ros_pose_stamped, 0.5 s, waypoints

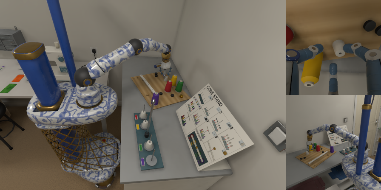R 637 358 939, 18 11 -98, 29 94 16, 46, tips 0 -31 146, 27 15 146, -27 15 146. Base. Camera 274 -671 1603, 13 74 -66, 99 -10 9
pose: {position: {x: 0.6368, y: 0.3585, z: 0.9391}, orientation: {x: 0.153, y: 0.983, z: 0.068, w: 0.080}}
gripper: {position: 0.0460}
thumb: {thumb_x: 0.0000, thumb_y: -0.0312, thumb_z: 0.1463}
index: {index_x: 0.0268, index_y: 0.0153, index_z: 0.1464}
middle: {middle_x: -0.0268, middle_y: 0.0154, middle_z: 0.1461}
base: {forward: 0.0000, left: 0.0000, turn_left: 0.000}

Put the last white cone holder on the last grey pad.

pose: {position: {x: 0.6626, y: 0.3873, z: 0.9222}, orientation: {x: 0.157, y: 0.980, z: 0.075, w: 0.096}}
gripper: {position: 0.0455}
thumb: {thumb_x: 0.0000, thumb_y: -0.0305, thumb_z: 0.1462}
index: {index_x: 0.0267, index_y: 0.0152, index_z: 0.1464}
middle: {middle_x: -0.0266, middle_y: 0.0152, middle_z: 0.1460}
